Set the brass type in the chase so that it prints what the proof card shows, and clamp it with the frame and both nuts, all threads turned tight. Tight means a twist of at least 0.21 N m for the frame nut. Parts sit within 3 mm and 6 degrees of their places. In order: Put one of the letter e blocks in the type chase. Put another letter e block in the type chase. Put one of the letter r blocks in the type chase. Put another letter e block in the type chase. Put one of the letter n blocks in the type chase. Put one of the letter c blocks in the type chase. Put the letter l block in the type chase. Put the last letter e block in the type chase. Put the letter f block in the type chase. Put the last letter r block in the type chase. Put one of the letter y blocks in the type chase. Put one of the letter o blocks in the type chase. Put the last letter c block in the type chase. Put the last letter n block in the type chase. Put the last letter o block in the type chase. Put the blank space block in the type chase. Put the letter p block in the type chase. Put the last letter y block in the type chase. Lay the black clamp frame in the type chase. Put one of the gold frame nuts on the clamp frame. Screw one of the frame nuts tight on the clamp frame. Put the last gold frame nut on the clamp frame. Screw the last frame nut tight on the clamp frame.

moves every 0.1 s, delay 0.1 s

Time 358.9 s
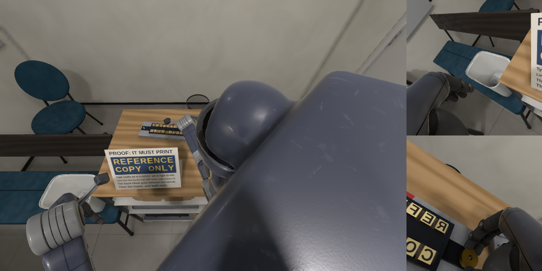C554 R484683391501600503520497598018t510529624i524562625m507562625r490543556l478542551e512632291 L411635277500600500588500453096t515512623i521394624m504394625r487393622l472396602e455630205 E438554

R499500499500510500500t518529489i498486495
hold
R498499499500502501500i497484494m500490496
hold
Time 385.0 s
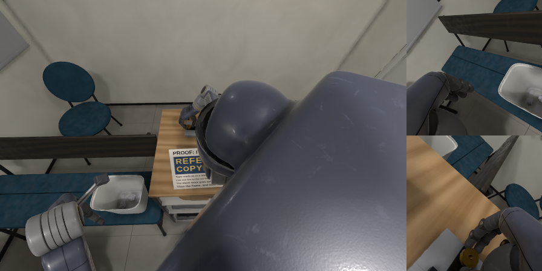C554 R479682398500600500401500488025t515526625i524565626m506566625r490540566l478539559e517613333 L411635276500600500588500453096t515512623i521394624m504394625r487393622l472396602e455630205 E438554

Rt500507498i499498499m500497499r500500497l501500497
Ri499497499m500497499
Rt500507499i500496499m500496499r500500497l500500497
R500498500i500495499r500500497
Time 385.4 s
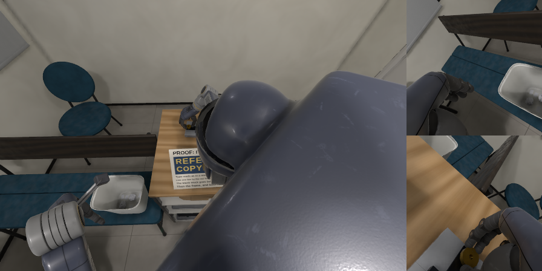C554 R479682398500600500401500488022t515529624i523565625m506565625r490540563l479539557e517613333 L411635276500600500588500453096t515512623i521394624m504394625r487393622l472396602e455630205 E438554

Rl501501498
Rt500508498i499496499r500500497l501501498
Rt500509498l500501498
Rt500510497i499495499m499495498r500501497l500500498
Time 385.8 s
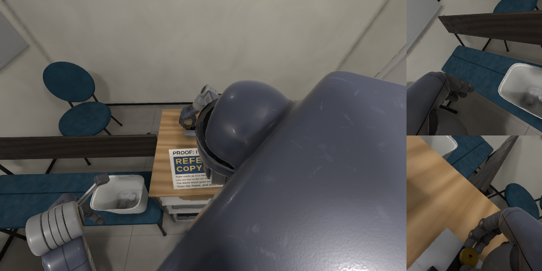C554 R479682399500600500401500488021t515529625i524565625m507565625r490540559l479540553e517613333 L411635276500600500588500453096t515512623i521394624m504394625r487393622l472396602e455630205 E438554

R501499499500508500500t500511497l500501498
R501499499500526500500i499494498
R500499499501540500500r499501498l500501499e507530458
R500499499501546500500
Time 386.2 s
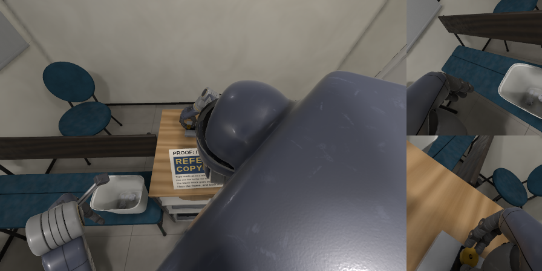C554 R479682399500600499401501514020t515529624i524564625m506565625r490541557l479541552e518618327 L411635276500600500588500453096t515512623i521394624m504394625r487393622l472396602e455630205 E438554

R500499500500549500500
R500499500500549500500
R500498500501548500500e484513466
R500498501501546500500e478509473
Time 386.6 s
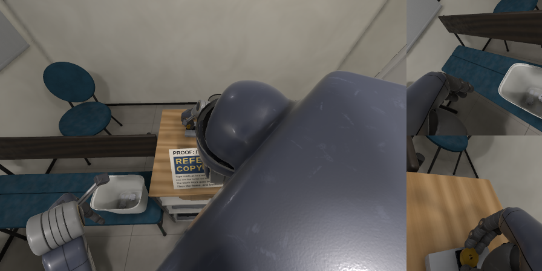C554 R479682399500600499443501582020t515529624i524564625m506565625r490542556l478541551e515629304 L411635277500600500588500453096t515512623i521394624m504394625r487393622l472396602e455630205 E438554

R501499501500545500500e475505482
R501499500500543500500e477501490
R501499500500541499500
R501499500500542499500
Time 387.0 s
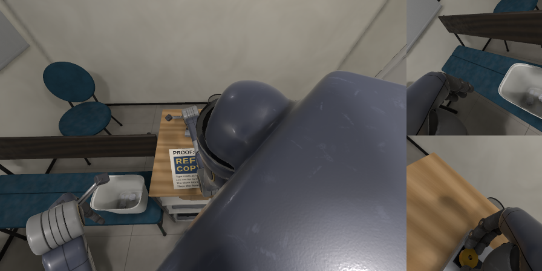C554 R479682399500600499505501600020t515528624i524563625m506564625r490542556l478541551e506630299 L411635277500600500588500453096t515512623i521394624m504394625r487393622l472396602e455630205 E438554

R501499500500546500500
R502499500500550500500i499497500r500501499
R502499500499551499500
R501499499499550499500
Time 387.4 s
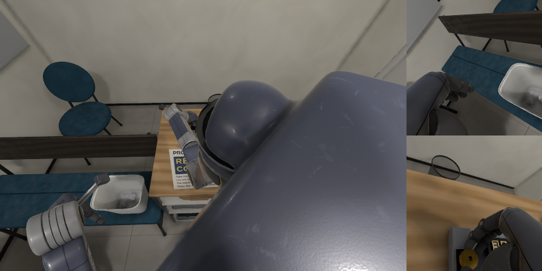C554 R479682399499600500563501578021t514527625i524562625m506563625r490542556l478541551e499628305 L411635277500600500588500453096t515512623i521394624m504394625r487393622l472396602e455630205 E438554

R501499499499549499500
R502499499499544499500t503510497i500498499m500498499
R502499498499526499500t502503500i500499500m500499500
R501498498499505499500t501499500i500501500m500501500
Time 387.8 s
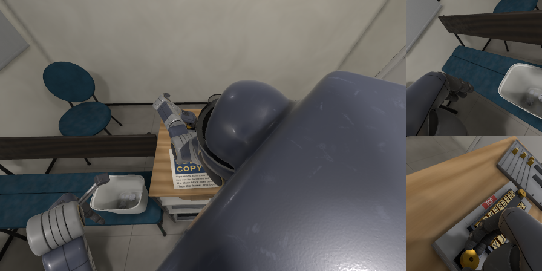C554 R479682399499600501598500522021t513527624i523562625m506564625r490543556l478541551e486616321 L411635277500600500588500453096t515512623i521394624m504394625r487393622l472396602e456630205 E438554

R502499498499481500500t500498500i500503500m500502500
R501499497499463500500t500497500i500505500m500503500
R501499496499454500500t500497500i500505500m500504500
R500500497499451500500t500497499i500507500m500505500r500500503l500500503
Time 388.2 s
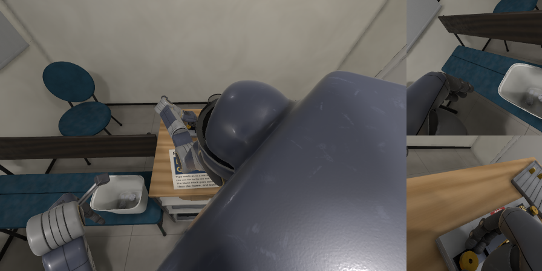C554 R480682399500600500579500562029t513523625i523566625m506567625r490543556l478541551e493624311 L411635276500600500588500453096t515512623i521394624m504394625r487393622l472396602e455630205 E438554

R500501497500450500500t501498499m500504500r500499503l500499503
R500500498500449500500t502499500r500498507l501498506
R500499499500451500500m500502500r500499504e528508484
R500499499500453500500t501501500l500500503e530504495
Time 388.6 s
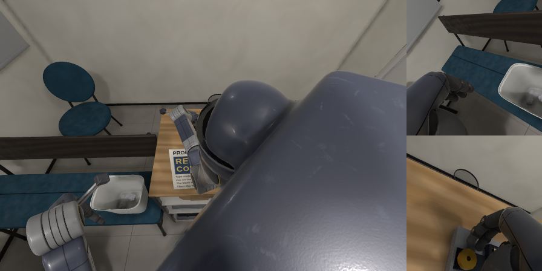C554 R479682399500600499523500597035t514521624i523571625m506571625r490541561l479540556e502629301 L411635277500600500588500453096t515512623i521394624m504394625r487393622l472396602e455630205 E438554

R500500498500455501500r500500502l500500502e528501502
R500500498500458501500l500500502e522499508
R500500498500459501500r500500502
R500501498499458501500r500500502
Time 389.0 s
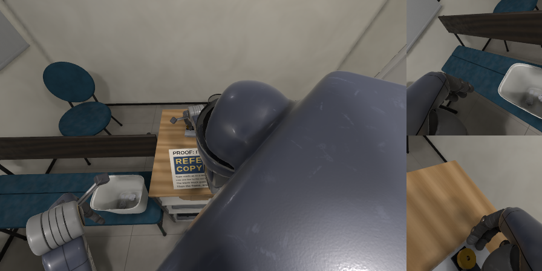C554 R479682399501600500459500591035t515522624i523571625m506572625r490541564l478539559e513630301 L411635277500600500588500453096t515512623i521394624m504394625r487393622l472396602e455630205 E438554

R500500499499456501500
R500499499500454501500
R501499498500451501500t500502500i500499500m501498500r500499501
R501499498499451500500t500510500i500491500m501490500
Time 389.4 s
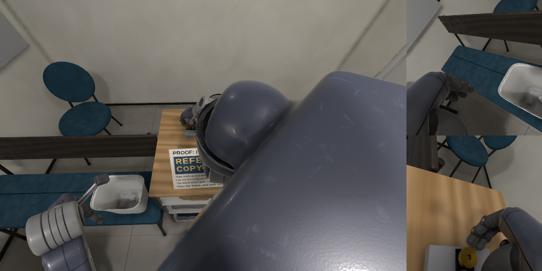C554 R479682399501600500411501545035t515522624i523571625m506572625r490541565l478539559e518626313 L411635277500600500588500453096t515512623i521394624m504394625r487393622l472396602e455630205 E438554

R501498499499453500500t500511500i500489500m500489500
R500497499499466501500t500502500i500499500m500499500
R501497498499485501500t500504499i499499499m500501499r500501498l501500499
Rt501508497i499496498m500500498r500500497l501500497
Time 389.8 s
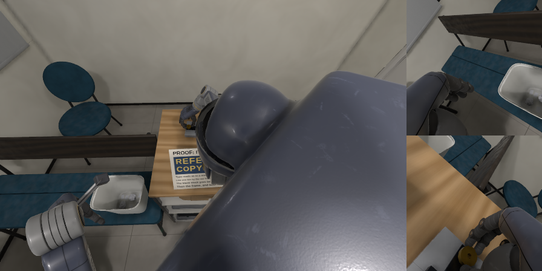C554 R479682399501600500401501488023t515529624i524567625m506566625r490540566l479539559e517613333 L411635276500600500588500453096t515512623i521394624m504394625r487393622l472396602e455630204 E438554

R501498497m500497499r500500497
Rt501509498i500494499m500496499r500500497l501500497
R500498498500505500500t501508498r500500497
R500499498500521500500r500500497l500500498
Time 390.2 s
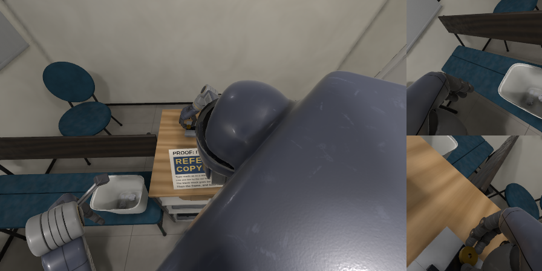C554 R479682399501600500401501489020t515530624i524567625m507565624r490540562l479539556e517613333 L411635276500600500588500453096t515512623i521394624m504394625r487393622l472396602e455630204 E438554

R500499498500538500500t501509498i499493498m499496499r500500497l500500498
R501498497500547500500t502509498l500500498e504530452
R500499498500550500500t503509498i499494499r500501497l500501498
R500499499501549500500
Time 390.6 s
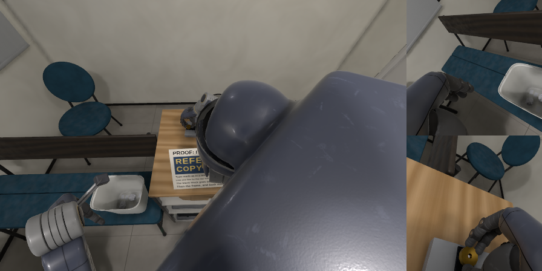C554 R479682399501600499411501545019t513531624i524566625m506564624r490540559l479540553e519623318 L411635276500600500588500453096t515512623i521394624m504394625r487393622l472396602e455630205 E438554

R499498499501548500500e485514464
R499498499501547500500r500501499l500501499e478510471
R499499500501546500500e475505479
R499499500501544500500e476502488
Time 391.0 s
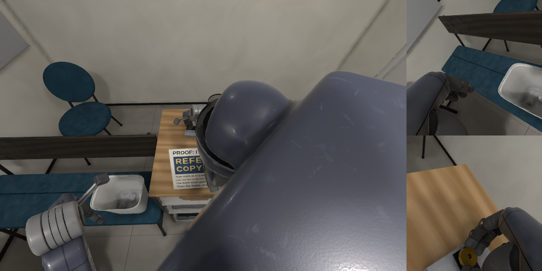C554 R479682399500600499463501593019t513530624i524565625m506563624r490541557l478541552e513630302 L411635277500600500588500453096t515512623i521394624m504394625r487393622l472396602e455630205 E438554

R500499500500542500500t504510497r499501499l500501499
R500499500500541499500
R500499500500545499500
R500499501501549499500
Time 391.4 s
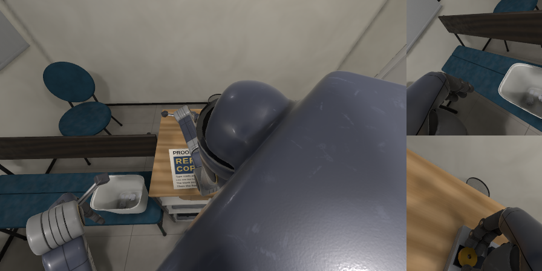C554 R480682399499600499535501594019t514530624i524565625m506562624r490542556l478542551e503629302 L411635277500600500588500453096t515512623i521394624m504394625r487393622l472396602e455630205 E438554

R500499501501550499500
R500498501500551499500m501500500r500501500
R500498501500549500500t505512498
R500498501500546499500t504510498i499497499
